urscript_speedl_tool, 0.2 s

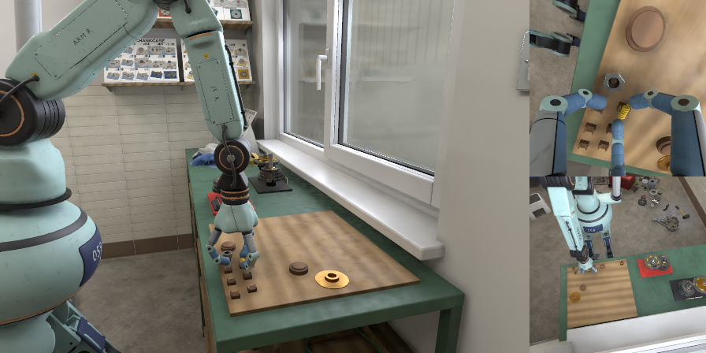R -67 384 690, 0 100 0, 99 0 11, 36, tips 0 -26 133, 23 13 132, -23 13 132. Base. Camera 403, 0 26 97, 100 2 0

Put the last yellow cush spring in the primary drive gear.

speedl(in_tool([0.000, 0.000, 0.006, 0.00, 0.00, 0.00]), a=5)
rq_move(205)
set_thumb([0.000, 0.017, 0.004])
set_index([-0.020, -0.010, 0.005])
set_middle([0.020, -0.009, 0.005])
set_base([0.000, 0.000, 0.00])
